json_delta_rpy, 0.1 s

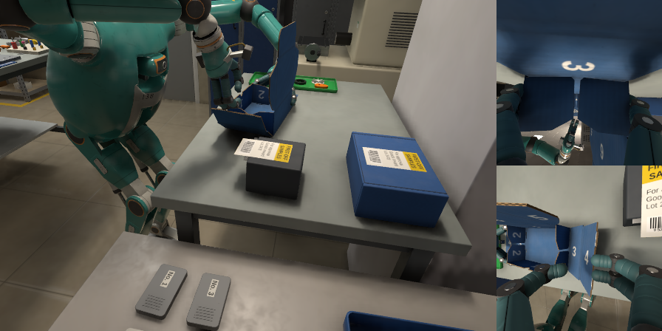R 553 -223 987, 23 41 -88, 14 -91 -39, 31, tips 0 -24 130, 12 23 130, -12 24 130. L 553 87 882, 2 -85 -53, 100 2 0, 126, tips 0 75 144, 12 -82 142, -12 -86 138. Base. Camera 822 -882 1246, -28 79 -54, 93 35 3

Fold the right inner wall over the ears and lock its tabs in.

{"right": {"position": {"x": -0.1, "y": -17.8, "z": -9.8}, "rotation": {"roll": 6.2, "pitch": 1.8, "yaw": 1.6}}}
